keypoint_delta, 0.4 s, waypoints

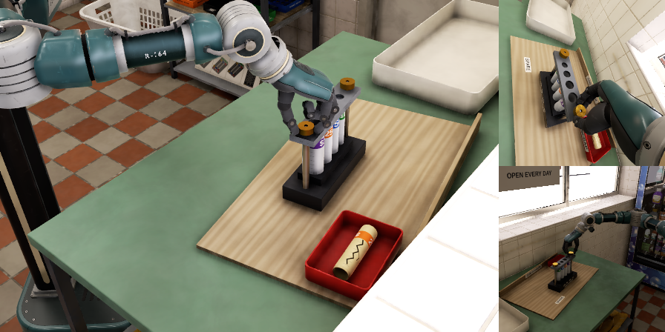R 62 571 837, -1 100 -1, 96 2 30, 22, tips 15 29 124, 23 66 125, 6 66 125, -10 40 62, -21 40 56. Base. Camera 748, -3 61 79, 100 5 0

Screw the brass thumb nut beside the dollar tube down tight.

R501500500517499524484499476t501514495i499494499m499492497r500501496l500500497 B500500500
